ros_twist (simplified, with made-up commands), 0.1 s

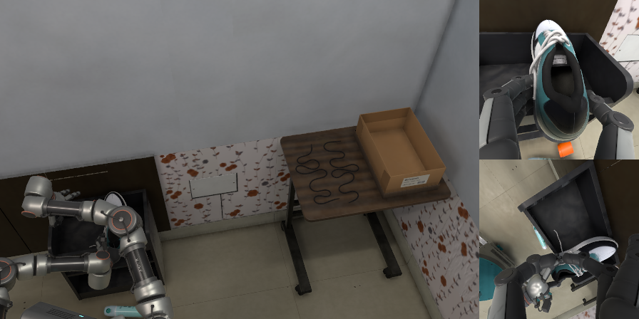R 685 -30 626, 12 -10 -99, 80 -58 16, 9, tips 0 -14 129, 23 102 129, 0 12 131, -23 102 129. L 603 -184 470, 84 -34 -43, -38 -93 -1, 75, tips 0 48 145, 23 -42 147, 0 -44 147, -23 -47 147. Base. Camera -541 -318 2212, 60 -22 -77, -36 -93 -2

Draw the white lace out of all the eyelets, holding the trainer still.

right_twist: {linear: {x: -0.027, y: -0.113, z: -0.039}, angular: {x: 0.03, y: 0.07, z: 0.44}}
right_gripper: {position: 0.010}
right_thumb: {thumb_x: 0.000, thumb_y: 0.000, thumb_z: 0.000}
right_index: {index_x: 0.000, index_y: 0.000, index_z: 0.000}
right_middle: {middle_x: 0.000, middle_y: 0.000, middle_z: 0.000}
right_ring: {ring_x: 0.000, ring_y: 0.000, ring_z: 0.000}
left_twist: {linear: {x: 0.000, y: 0.000, z: 0.000}, angular: {x: 0.00, y: 0.00, z: 0.00}}
left_gripper: {position: 0.060}
left_thumb: {thumb_x: 0.000, thumb_y: 0.000, thumb_z: 0.000}
left_index: {index_x: 0.000, index_y: 0.000, index_z: 0.000}
left_middle: {middle_x: 0.000, middle_y: 0.000, middle_z: 0.000}
left_ring: {ring_x: 0.000, ring_y: 0.000, ring_z: 0.000}
cmd_vel: {linear: {x: 0.000, y: 0.000}, angular: {z: 0.00}}
